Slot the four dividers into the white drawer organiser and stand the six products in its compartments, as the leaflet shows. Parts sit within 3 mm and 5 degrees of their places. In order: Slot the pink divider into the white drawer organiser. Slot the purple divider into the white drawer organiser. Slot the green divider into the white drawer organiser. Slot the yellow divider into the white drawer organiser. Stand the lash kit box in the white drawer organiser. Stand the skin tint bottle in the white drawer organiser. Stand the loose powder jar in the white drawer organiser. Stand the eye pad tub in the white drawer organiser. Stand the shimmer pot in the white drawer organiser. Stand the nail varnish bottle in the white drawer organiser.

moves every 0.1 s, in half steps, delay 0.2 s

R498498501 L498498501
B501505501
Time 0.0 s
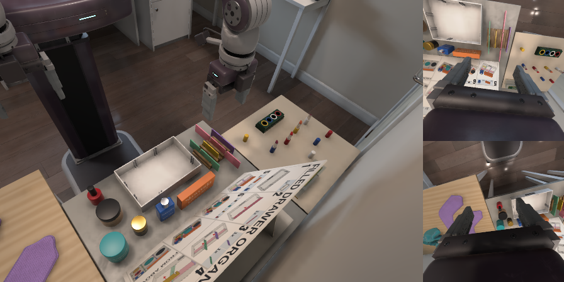C552 R416599340500600500579500562094e390481361 L516605355499600500578500562094e481503394

B502516504
B504531507
B505543509
B506552511
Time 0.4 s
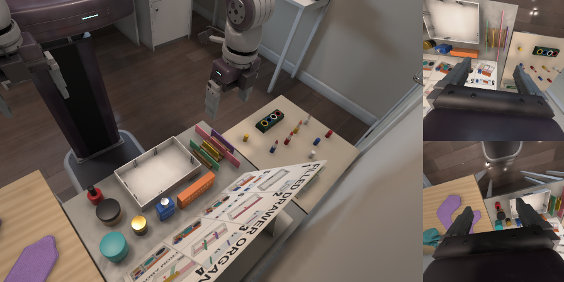C552 R420599341501600500578499562094e393481363 L519605358500600501578499563094e483503396

B507554512
B507551511
B505543510
B503531507
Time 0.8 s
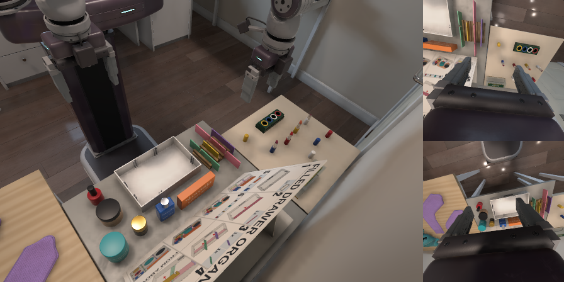C552 R444599356500600499576501565094e413481374 L543605376499600500575501566094e503503411

B502515503
hold
hold
hold
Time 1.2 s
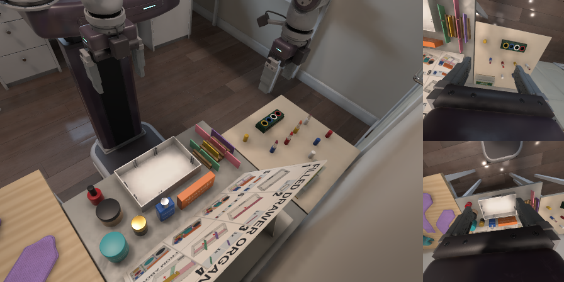C552 R454599363500600499575501566094e426481382 L553605384499600500574501567094e514503420

hold
R505498507
hold
hold
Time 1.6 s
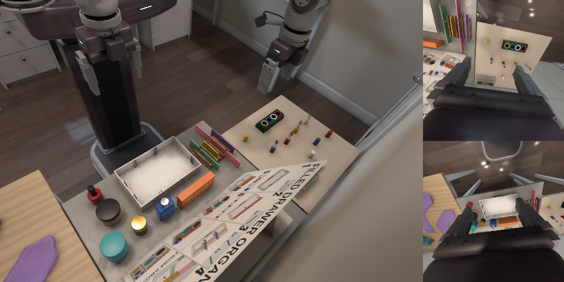C552 R453599362500600500575500566094e426481382 L552605383499600501574500567094e514503420

hold
R507506501500500500497 L504498514500498500500
R523518503 L514498533500496500500
R547534503500498500489 L531498561500492500500
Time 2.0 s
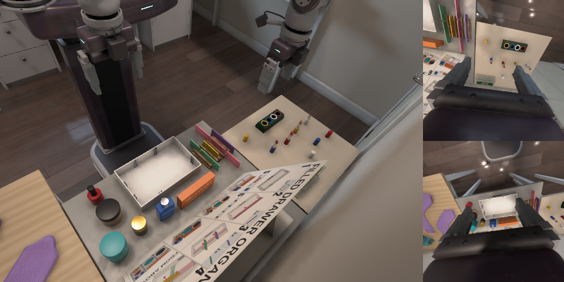C552 R454599362500600500575500566091e426481382 L552605384499600501574500567094e514503420

R567546504499498498477 L543498584499488498500
R583556505 L548498595499486498500
R592564506499498498487 L545498594502486499500
R594568505 L533498571502490499500
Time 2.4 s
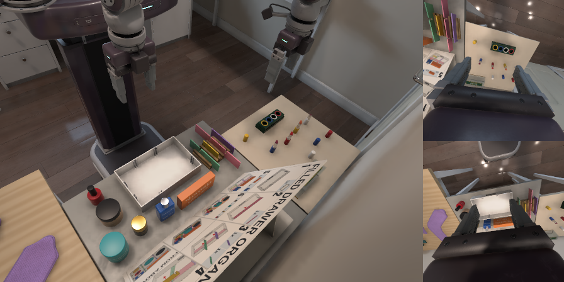C552 R465608362499600500574501567068e436487380 L560605398500600500569500572094e518501427

R593568503501496497487 L518498542
R593568503 L506498519
R593568503500498496487 L499498507
R594566505500498496500
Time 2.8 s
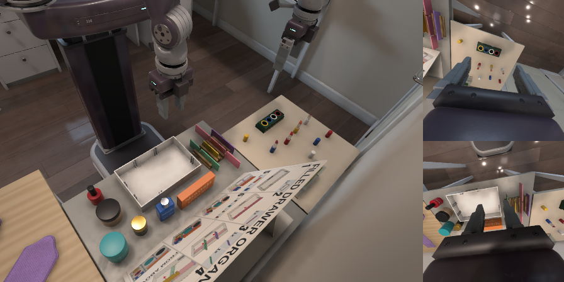C552 R486624363499600500573501568042e454503378 L566605411500600500565500576094e522500435

R592566506501496497490
R587562504
R576554504498498496497
R554536503
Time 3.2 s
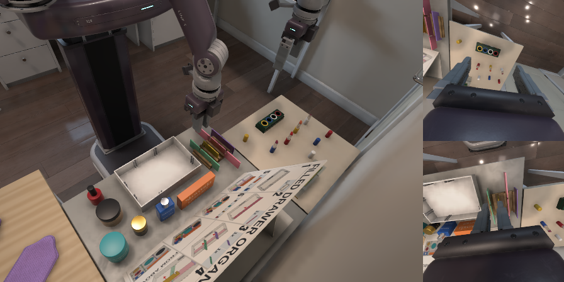C552 R507639364498600501572501570019e466523378 L566605412500600500565500576094e522500436

R531520502 L496496500
R513508499
hold
R500498500
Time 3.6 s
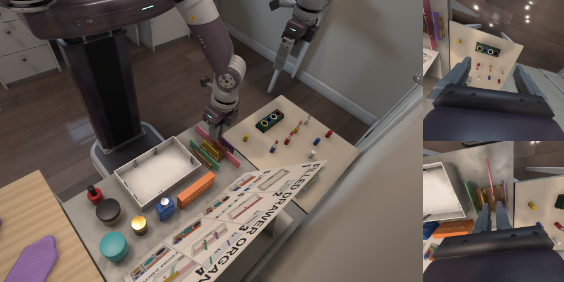C552 R517646365499600500571501570016e472537380 L566605412500600500565500576094e522500436

hold
hold
hold
R496496500 L496496500
hold
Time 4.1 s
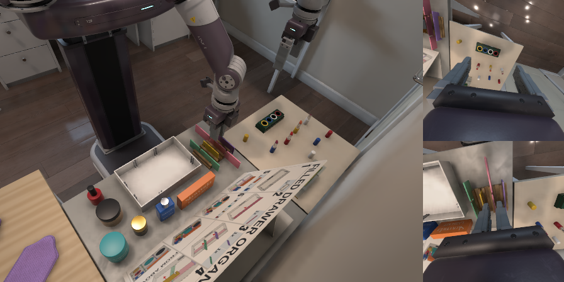C552 R518646365500600500571500570016e472538380 L566605412500600500565500576094e522500436

hold
L496496502
hold
hold
R498508501
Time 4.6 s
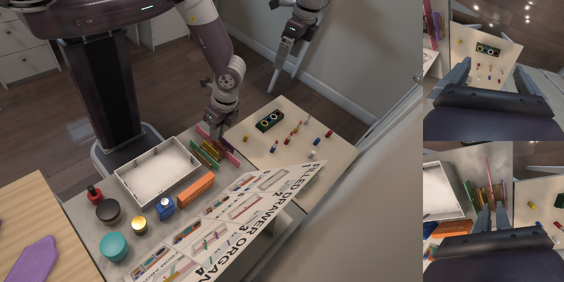C552 R518646365500600500571500570016e472538380 L566605412500600500565500576094e522499436

R498520501
R500534500
R498544501
R498540501
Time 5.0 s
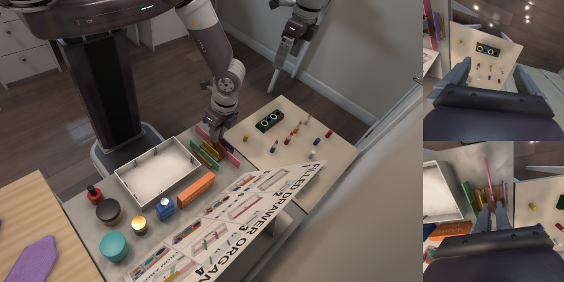C552 R518649365500600500571500570016e472540380 L566605412500600500565500576094e522499436

R498526501
R496512500
R497502499499500498484
hold
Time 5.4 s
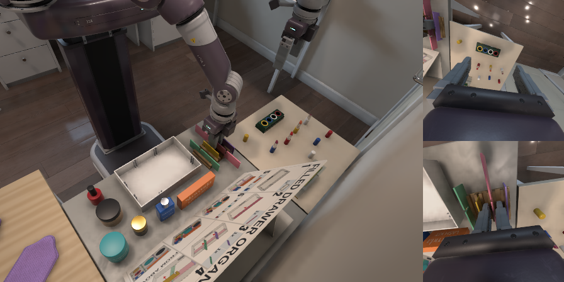C552 R518657365500600500571500570016e473548380 L566605412500600500565500576094e522499436

hold
hold
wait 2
R498484501
R496466500
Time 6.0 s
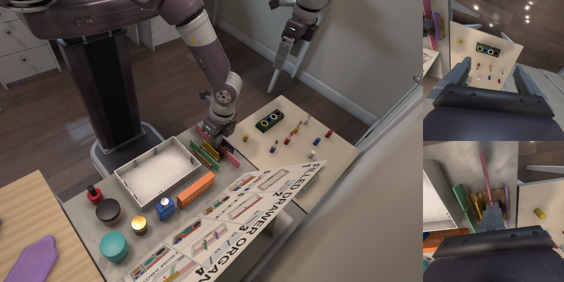C552 R518657365500600500571500570002e473548380 L566605412500600500565500576094e522499436

R489442494
R478428484500504500500
R462438468501526502500
R451458458501550502500
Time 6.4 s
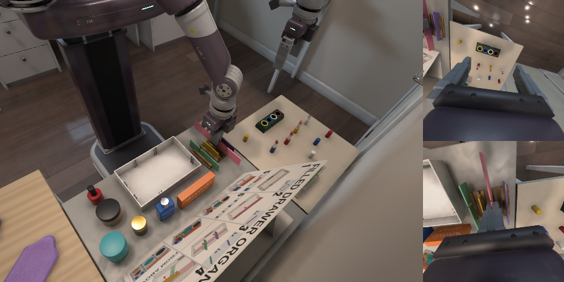C552 R517651364501600499571500570002e472541380 L566605412500600500565500576094e522499436

R448478455501562502500
R449492457500568500500
R452498460500568500500
R455498463500566500500
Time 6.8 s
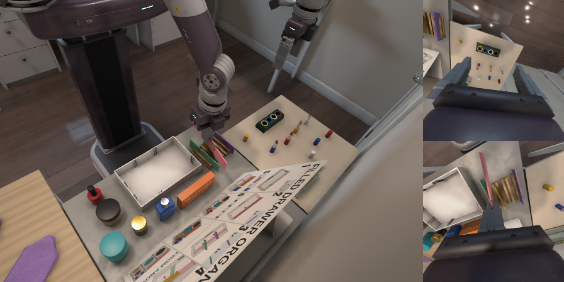C552 R508641356501600500590500544002e467529374 L566605412500600500565500576094e522499436

R455498463501566502500
R455498463501568502500
R455498461500568500500
R455500461498566501500
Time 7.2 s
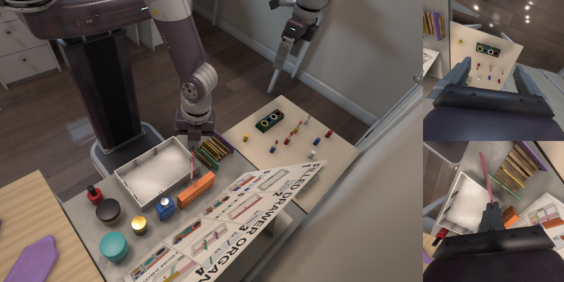C552 R498641348500600500600500494002e463526367 L566605412500600500565500576094e522499436

R452506460498566501500
R452510460500562500500
R463516470500546500500
R478520484500530500500
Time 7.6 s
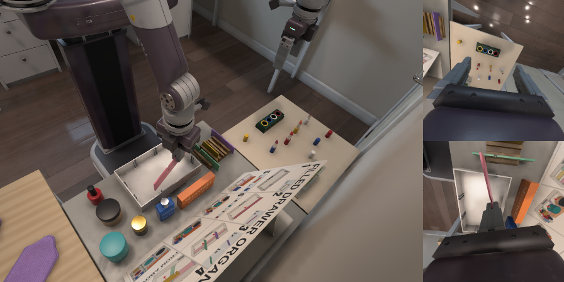C552 R489642339500600500584500445002e458525361 L566605412500600500565500576094e522499436

R491512493498514501500
R496504500
R496498502500500500500
hold
